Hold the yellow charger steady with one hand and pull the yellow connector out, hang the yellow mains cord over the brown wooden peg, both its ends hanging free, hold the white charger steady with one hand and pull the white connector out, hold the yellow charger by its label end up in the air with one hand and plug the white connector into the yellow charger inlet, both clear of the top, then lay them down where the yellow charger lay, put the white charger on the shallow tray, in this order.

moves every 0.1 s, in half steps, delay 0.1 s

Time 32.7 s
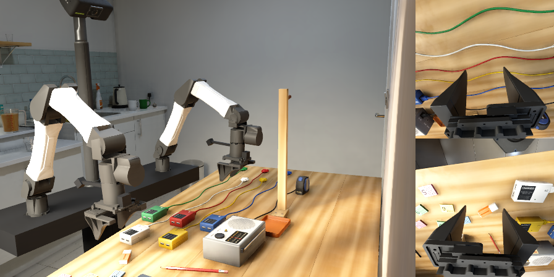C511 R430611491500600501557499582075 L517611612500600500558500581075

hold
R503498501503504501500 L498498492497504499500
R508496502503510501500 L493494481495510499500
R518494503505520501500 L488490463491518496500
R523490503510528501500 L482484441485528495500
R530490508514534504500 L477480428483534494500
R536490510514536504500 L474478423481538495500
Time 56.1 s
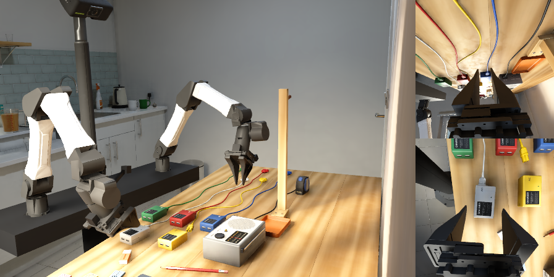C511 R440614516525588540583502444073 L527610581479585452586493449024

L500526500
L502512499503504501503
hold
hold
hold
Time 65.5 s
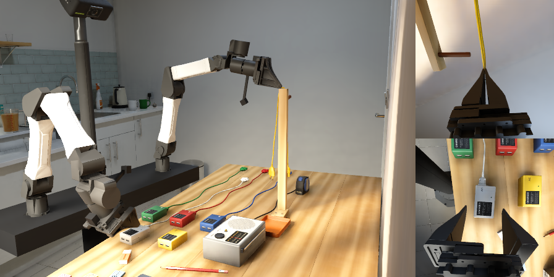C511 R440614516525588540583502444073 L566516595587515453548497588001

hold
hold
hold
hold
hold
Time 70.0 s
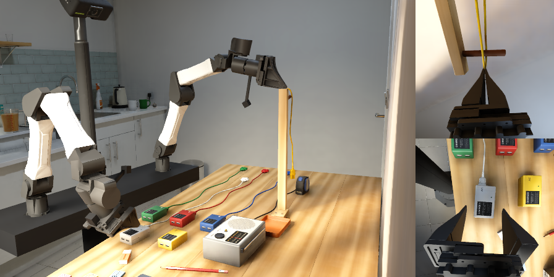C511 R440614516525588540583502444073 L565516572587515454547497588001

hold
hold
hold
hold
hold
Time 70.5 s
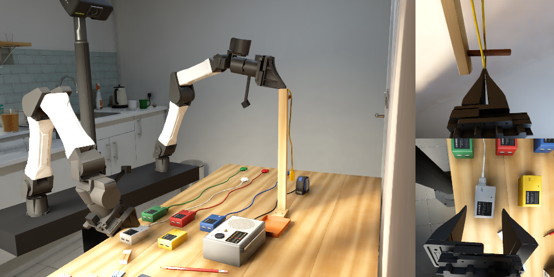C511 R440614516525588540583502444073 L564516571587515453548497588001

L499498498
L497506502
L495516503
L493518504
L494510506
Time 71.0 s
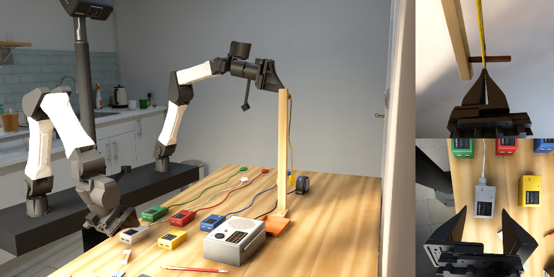C511 R440614516525588540583502444073 L564521572587516454547497588001

L492502502495500496521
hold
L498496504
hold
hold
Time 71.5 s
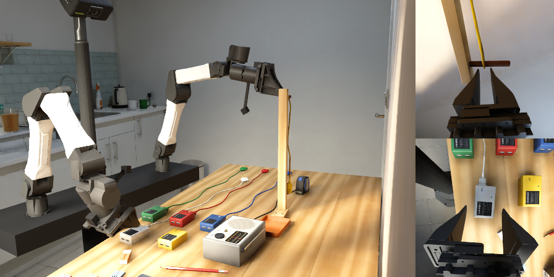C511 R440614516525588540583502444073 L564522572587514453547497588022

hold
hold
L481494511
L461494520
L435498531
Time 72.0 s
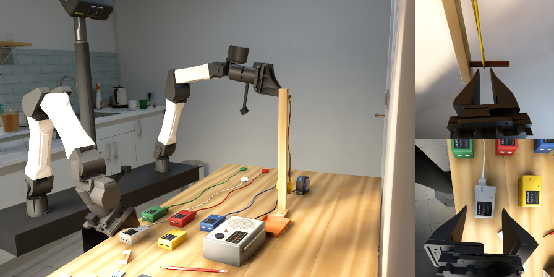C511 R440614516525588540583502444073 L561522573587514453547497588022

L415502533499504498500
L402516522504512500500
L397530506512522500500
L401546488517530502500
L405554476520534502500
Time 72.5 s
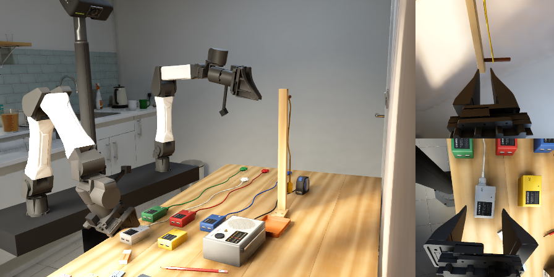C511 R440614516525588540583502444073 L539527576581518444558492581022

L411556470521536504500
L413556469521538504500
L415556468521538504500
L412556468520538502500
L409558467520538502500
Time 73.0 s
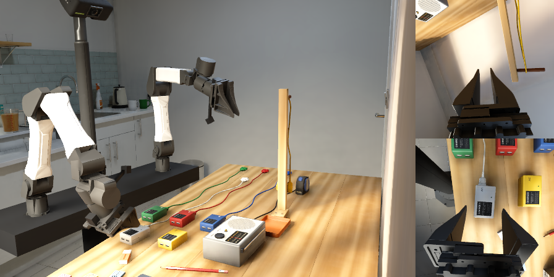C511 R440614516525588540583502444073 L517542568558533425581482555022

L409562470521538504500
L413566469522538506500
L416568470522538506500
L416570470522538506500
L416576470524538505500
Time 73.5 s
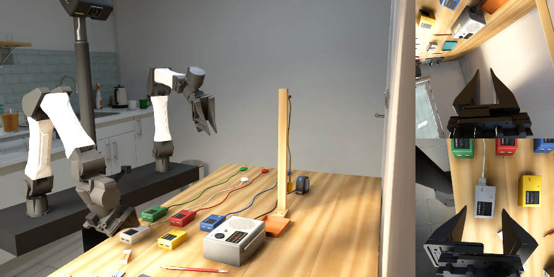C511 R440614516525588540583502444073 L498555561535546418594479528022

L419582468524538505500
L424582468524538505500
L425580467521540504500
L427580466521540504503
L427584466521538504500
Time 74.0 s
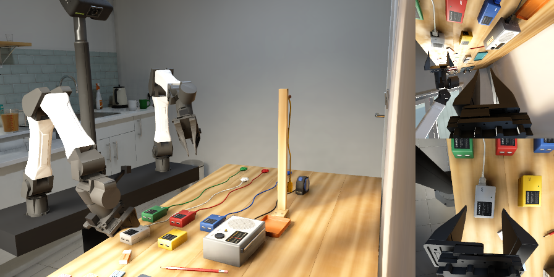C511 R440614516525588540583502444073 L481573552507560420598480494025

L429590465523538503505
L431592464523538503500
L433590460521538504505
L433588460521538504500
L433586460521538504505
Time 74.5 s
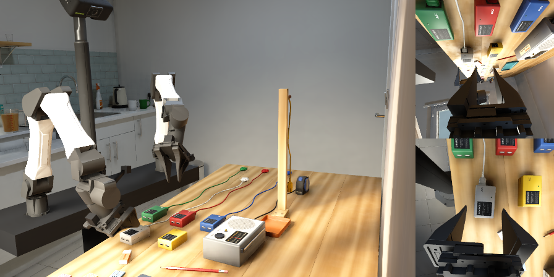C511 R440614516525588540583502444073 L463595542481573435591487459040

L434584462521538504500
L442580467521534504500
L453566474516528504500
L464548482513520502500
L478526490507512500500
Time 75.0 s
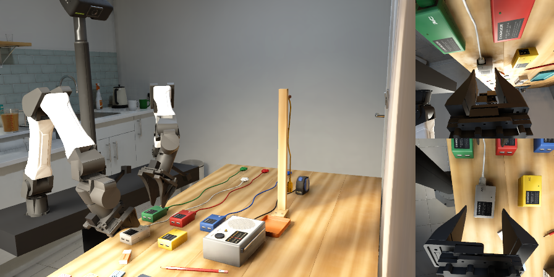C511 R440614516525588540583502444073 L453610536466580450579496439040

L488512495
hold
hold
hold
hold
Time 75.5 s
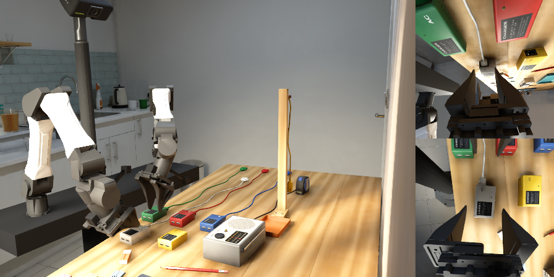C511 R440614516525588540583502444073 L452610535466580451579496439040

hold
hold
hold
hold
hold
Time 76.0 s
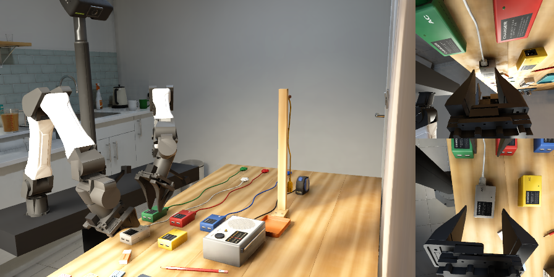C511 R440614516525588540583502444073 L452610535466580451579496439040

hold
hold
hold
hold
hold
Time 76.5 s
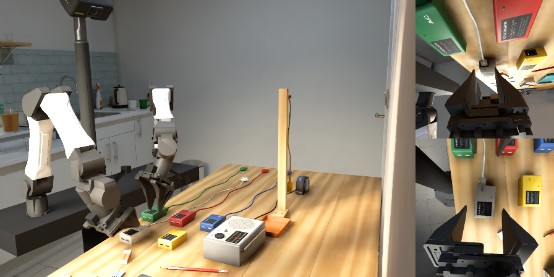C511 R440614516525588540583502444073 L452610535466580451579496439040

hold
hold
hold
R499500498500498500495 L496506498
R499510503 L492512491501500502500
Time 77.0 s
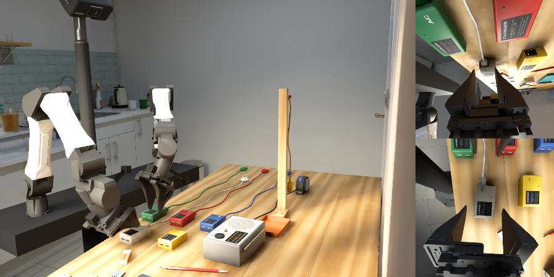C511 R440614516525588540583502444069 L452611535466580451579496439040

R501524506501498502497 L486520480498500501497
R503538505504498502500 L474530467497500502500
R504548507 L465538460
R501546506504498502500 L467542463
R500540504 L476540475
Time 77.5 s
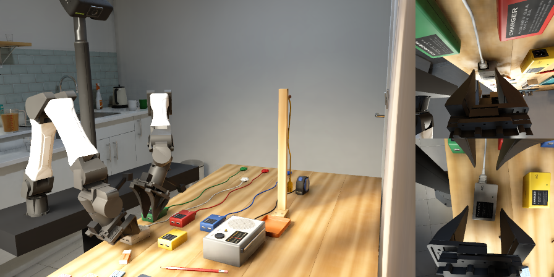C511 R440623516523588542584504445066 L446618528465579450579496439038

R501532502 L487536485
R499528503 L492530491
R499518505 L496520493
hold
hold
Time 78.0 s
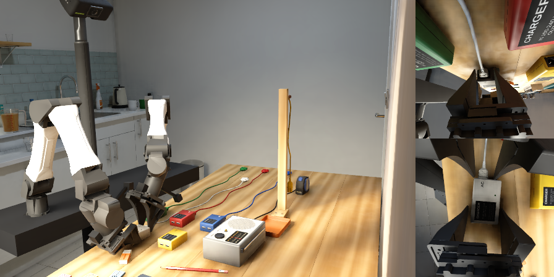C511 R440627516523588542584504445066 L445623527465579450579496438037

hold
R504502500500498500494 L497504502500498500493
R506500499499500498460 L494504506500498500463
R508498498499500498460
R504498500500500500490
R504498500500500500490
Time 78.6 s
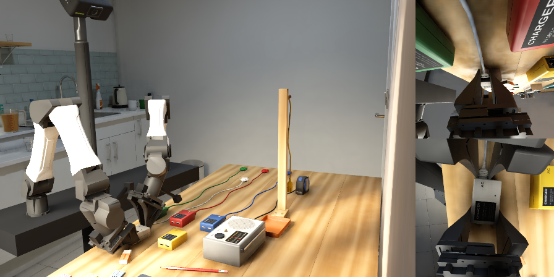C511 R440628516522589541583505445049 L445624528466579449580496440019

R506498499499500498490
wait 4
R474538487490500515500 L514516533513496499500
R445574476482500529500 L531532563528490496500
R421598467473498541500 L545556606547486494500
R402616455467500551500 L562576647566480490500
R395620445462500554500 L575584678577470486500
R393620439460500555500 L588588701587462482500
R394620436 L588590705590478485500
R394620436458502554500 L587590704592494488500
R394620436458502554500 L586592709592480484500
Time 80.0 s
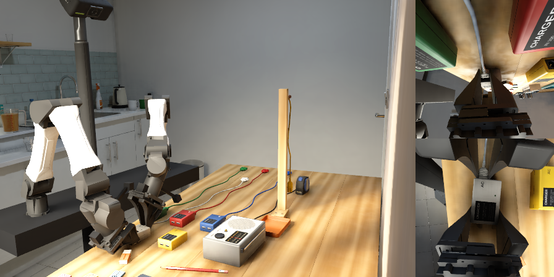C511 R440628516522589541583505445049 L446624529463579452578498438019

L583594713593458477500
L584594715595470480500
L586594714597490484500
L584594715597480481500
L575596706590460476500
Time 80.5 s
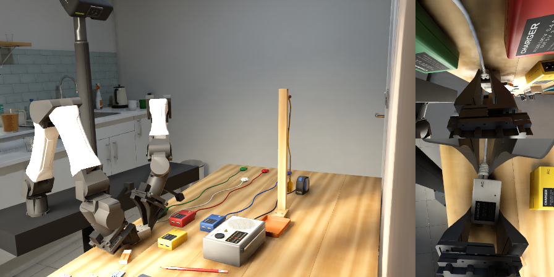C511 R440628516522588542583505444049 L451625535468585458581502442019

L546588665574478485500
L527586635563506498500
L509578603549508502500
L495572575536496498500
L493570568532490495500
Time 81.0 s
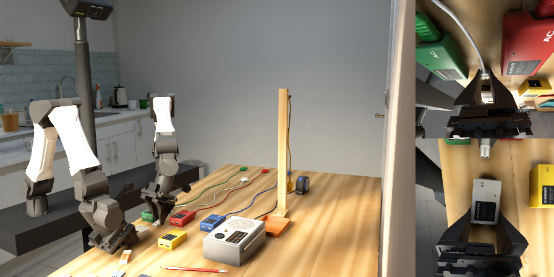C511 R440628515523588541583505444049 L454625540471588463583504445019

L498572573
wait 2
R415596449464496546500 L501554557527498498500
R435574459470496536500 L503538542520498498500
R453556467477498527500 L501524530513500499500
R470538476483498519500 L501512518509500499500
R487520485492500509500 L503498505503500498500
R502506492497500502514 L504484495499500498500
R506502494498502501500 L502466496
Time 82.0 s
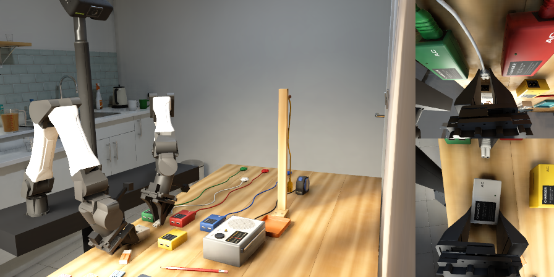C511 R440627516523588542583505444049 L455624539473588461585503447019

R502502492 L503450505
R497486495 L509426511498500501500
R499464498 L519408512494502501500
R510434490 L547416517487502501500
R527418480497498499504 L573438527480502502500
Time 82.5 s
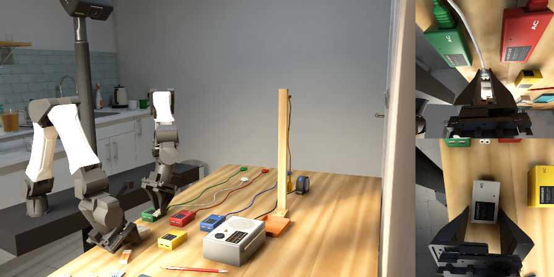C511 R441623516523587543582506444063 L457611542472588461584503446019

R559438471501494497500 L591464538477502504500
R587474466505490497506 L587482540475504505500
R604500463507488496500 L570490534480504505500
R600512465507490496500 L550490522484504505500
R579508473505492497500 L529490511489502502500
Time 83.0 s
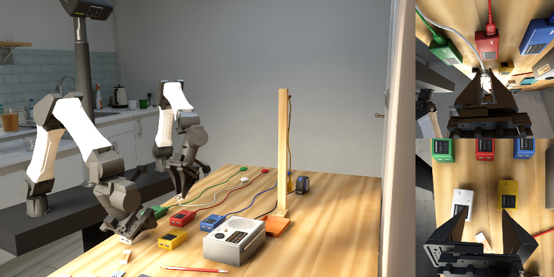C511 R458613508524586546586504449073 L476605549468579447583497445019

R559502482 L512492505
R533502493
R515502498502498499500
hold
hold
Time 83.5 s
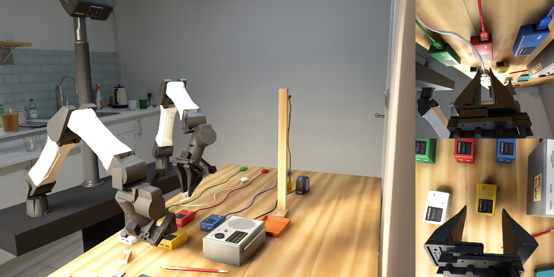C511 R468613504523585548587504451073 L479605550468577445583495445019

R505518509503500501500
R504536511504502502500
R503552512
R502558511
R502552508503500501500
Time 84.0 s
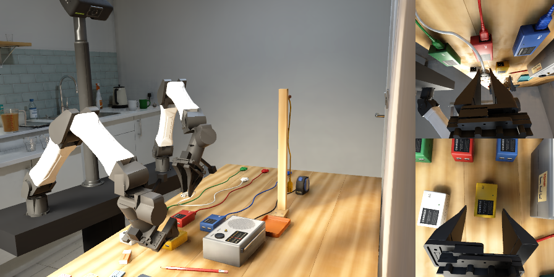C511 R469620505523584548587504450073 L479605550468577445583495445019

R500540504
R500524504
R501512506
hold
R500506504502500499460
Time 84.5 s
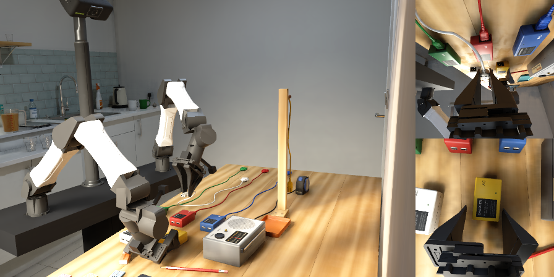C511 R469626506523584549587505450073 L479605550468577445583495445019

R500506504502500499460
R501506506503500501460
R500506504501500502490
R499504503501500502490
R499504503501500502490
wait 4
R503484501500500500500 L492496486
R505460501 L484496472
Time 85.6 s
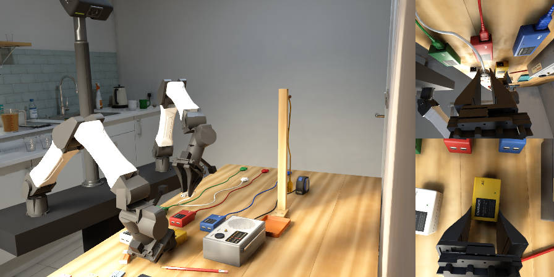C511 R469626506524584549587504451049 L478605550468577445583495445019

R499438514 L479496464
R489422529501500497500 L473500460500502500500
R481418543500498496500 L471504461
R476424551 L472506463503500501500
R476442546 L477506467
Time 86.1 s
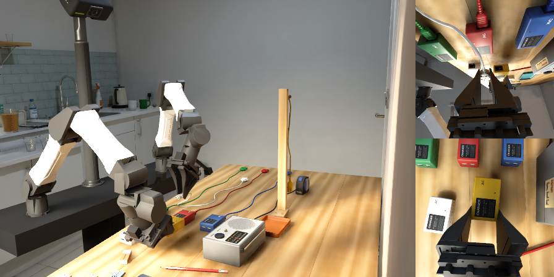C511 R466612513523584549587504451049 L472604541467577445583495444019

R478460538 L481504472
R487476521504500500500 L487502482
hold
R502486508
hold
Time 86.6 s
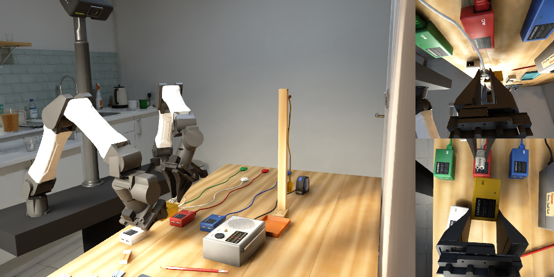C511 R462609517522584550587506452049 L470605538467577446583496444019

L501502497
L500506488504498502500
L495510480506498503500
L498510476508496502500
L497510479508496502500
L496506486
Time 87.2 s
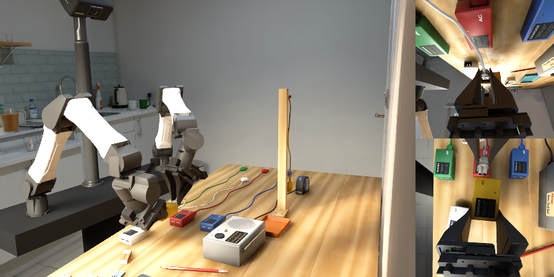C511 R462609517522584550587506452049 L469606534467579448584499446019

hold
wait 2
L498502497
L496504493
L494504490
L492502491
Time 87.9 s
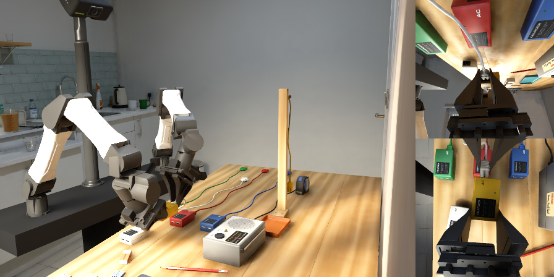C511 R462609517522584550587506452049 L469606532467579449584500446019

hold
hold
L497502495
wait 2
R513484518506498494500 L481480474488506503500
R522482531512496493500 L462460455477512504500
R524474546517494490500 L444446435467516507500
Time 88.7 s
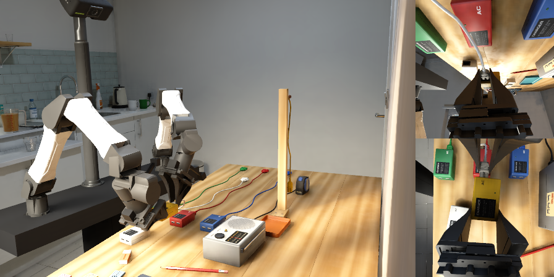C511 R463609517522584550587506452049 L468606531467579448584500445019

R527466563522492490500 L421430411458524511500
R527458579527490487500 L398412390445532513500
R530454591532488484500 L377390375436536516500
R532452599534488483500 L363374371430530519500
R533448606537486484500 L356362366425528522500
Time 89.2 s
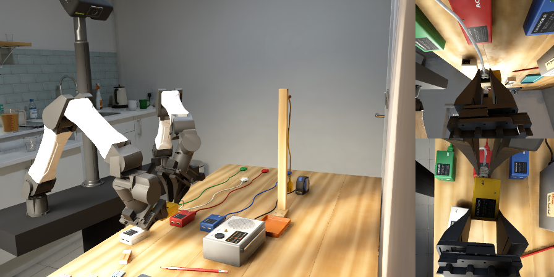C511 R463608518521583551587507452049 L466605529466578448584500445019

L361368363422548517500
R538444603 L373372359420568514500
L368364359420552518500
L358358362420526525500
L365364361419538524500
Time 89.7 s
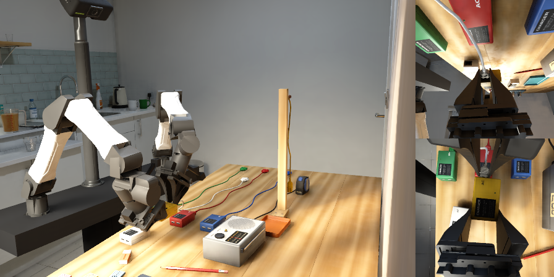C511 R462609519520583552587509452049 L465606529467580450583500445019

R540442602536488479500 L374370361418564517500
L367364362417552520500
L359356364418526526500
L367362365419540524500
L375368362419566519500
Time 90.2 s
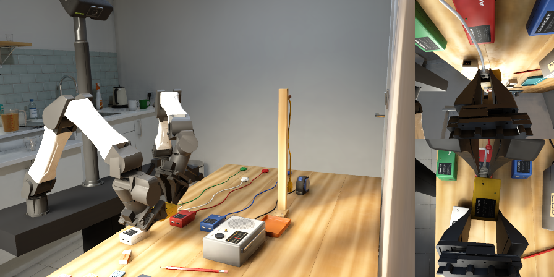C511 R462609518520583552588508453049 L465606529469579448586499448019

R541442603 L369360365420552521500
L362354369420526525500
L369360368419538524500
L377366366419564519500
L372360366420552521500
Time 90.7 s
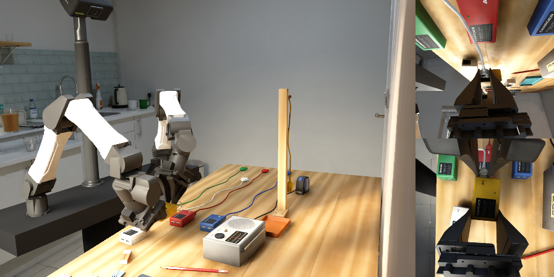C511 R462609519520583552588509453049 L465606529467579449584499445019

L366354367421526527500
L372360366421538523500
R541442599 L384370366419564516500
R539446588533490481500 L397378377427554517500
R538450578527490480500 L407386390434532517500
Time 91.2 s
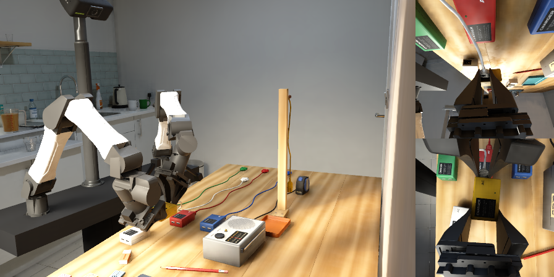C511 R462609518519583552587510451050 L465606529464579450581500442019

R535452577 L404388394436524516500
L404392394
hold
hold
R500500500500500500500 L500500500500500500500
hold
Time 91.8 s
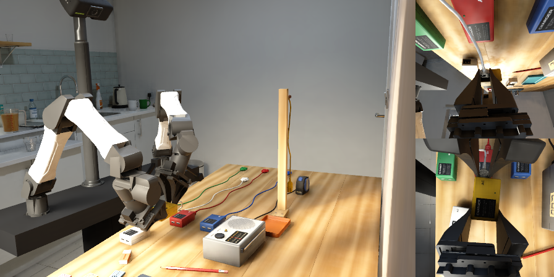C511 R462609518520584551587509452049 L465606529466579449583500445019

hold
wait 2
R513480515507498489500 L484474468482506506500
R522466531512496481500 L466456446471512510500
R527458547519496480500 L446434423459518512500
R531452563526494481500 L425410402446526515500
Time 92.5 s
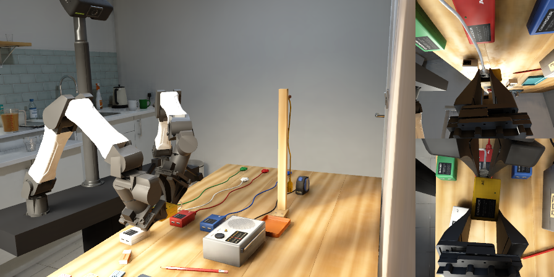C511 R462609518520584550587508452049 L465606530467580450584500445019

R533444578530492480500 L402388386434534517500
R537436592535490477500 L381366374424538521500
R537432601540488477500 L366354367419534524500
R539430607542486476500 L357348363415532526500
L362352360415550521500
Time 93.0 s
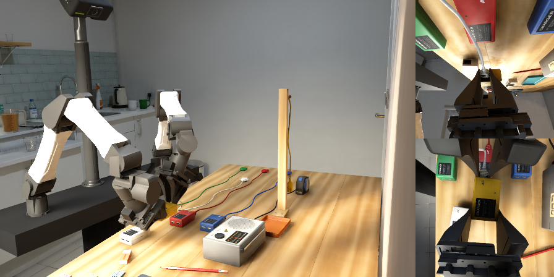C511 R462609519520584551588508453049 L464606529467579448585499447019

L372358357416568518500
L368350359415552521500
L358344362415530526500
L363350362413542522500
R540432602 L375360360416566518500
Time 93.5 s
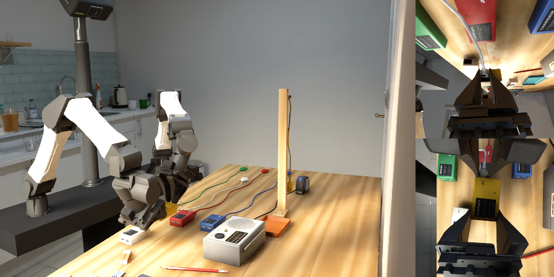C511 R461609519520584551588508453049 L464605529467579448584499446019

R542436589535492477500 L390370369422556517500
R540440578532490475500 L400378382429534518500
R539444579 L397382386430528519500
R537444580530488476500 L397384386431530517500
L397386386
